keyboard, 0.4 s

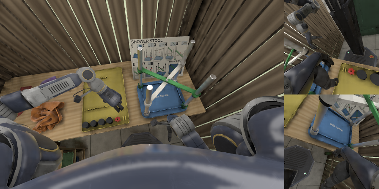R 154 639 91, 3 92 -40, 16 39 91, 96, tips 15 -12 123, 21 106 124, 4 106 125, -13 107 122, -28 104 102. L -158 594 211, 0 100 0, -85 0 53, 44, tips 15 -17 125, 24 -77 125, 6 -76 125, -10 -40 67, -21 -39 60. Base. Head -6 64. Camera 1565, 0 90 44, 100 0 0

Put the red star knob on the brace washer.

L> a9 f64 s33 e13 x1
